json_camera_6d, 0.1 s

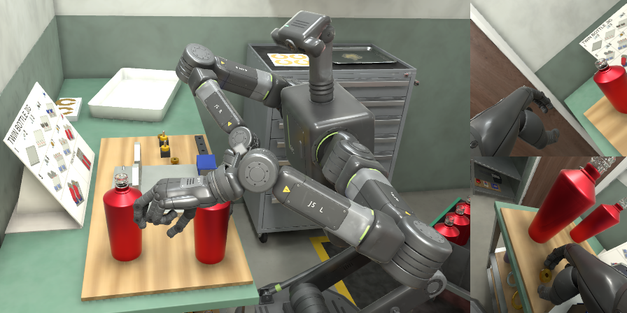R -42 173 1252, -4 89 46, -66 32 -68, 39, tips 15 20 124, 24 74 125, 7 74 125, -10 41 66, -21 39 60. L -143 128 875, -46 79 40, 89 40 23, 40, tips 15 -19 124, 24 -75 126, 7 -74 125, -10 -40 66, -21 -39 59. Base. Camera 762, 5 -89 -46
{"right": {"position": [-0.042, 0.173, 1.252], "rotation": [0.750, 0.334, -0.571, -0.660, 0.320, -0.680], "gripper": 0.039, "thumb": [0.015, 0.020, 0.124], "index": [0.024, 0.074, 0.125], "middle": [0.007, 0.074, 0.125], "ring": [-0.010, 0.041, 0.066], "little": [-0.021, 0.039, 0.060]}, "left": {"position": [-0.143, 0.128, 0.875], "rotation": [-0.023, -0.468, 0.884, 0.885, 0.401, 0.235], "gripper": 0.040, "thumb": [0.015, -0.019, 0.124], "index": [0.024, -0.075, 0.126], "middle": [0.007, -0.074, 0.125], "ring": [-0.010, -0.040, 0.066], "little": [-0.021, -0.039, 0.059]}, "base": [0.000, 0.000, 0.000]}

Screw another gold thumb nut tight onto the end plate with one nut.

{"right": {"position": [-0.042, 0.173, 1.252], "rotation": [0.750, 0.333, -0.571, -0.660, 0.319, -0.680], "gripper": 0.030, "thumb": [0.015, 0.024, 0.124], "index": [0.024, 0.070, 0.125], "middle": [0.007, 0.069, 0.125], "ring": [-0.010, 0.041, 0.065], "little": [-0.021, 0.039, 0.060]}, "left": {"position": [-0.143, 0.128, 0.874], "rotation": [-0.023, -0.467, 0.884, 0.885, 0.402, 0.235], "gripper": 0.040, "thumb": [0.015, -0.019, 0.124], "index": [0.024, -0.075, 0.125], "middle": [0.007, -0.074, 0.125], "ring": [-0.010, -0.040, 0.065], "little": [-0.021, -0.039, 0.060]}, "base": [0.000, 0.000, 0.000]}
